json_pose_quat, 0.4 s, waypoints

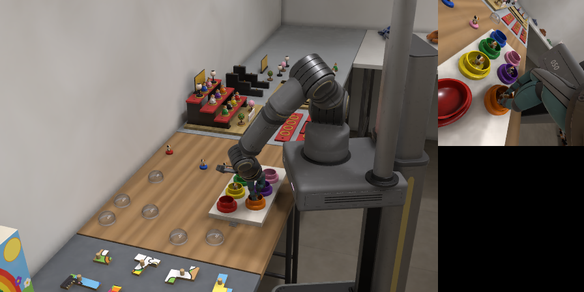R 273 22 54, 0 0 -100, -59 -81 0, 5, tips 12 27 104, 13 52 105, 5 37 59. Base. Camera 418 1363 936, -2 -89 -46, -100 4 -3
{"arm": {"position": [0.273, 0.022, 0.054], "rotation": [0.000, 0.951, -0.308, 0.001], "gripper": 0.005, "thumb": [0.012, 0.027, 0.104], "index": [0.013, 0.052, 0.105], "middle": [0.005, 0.037, 0.059]}, "base": [0.000, 0.000, 0.000]}

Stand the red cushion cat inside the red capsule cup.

{"arm": {"position": [0.273, 0.022, 0.059], "rotation": [0.002, 0.952, -0.307, -0.001], "gripper": 0.008, "thumb": [0.013, 0.025, 0.104], "index": [0.013, 0.053, 0.105], "middle": [0.005, 0.037, 0.061]}, "base": [-0.001, 0.000, 0.000]}
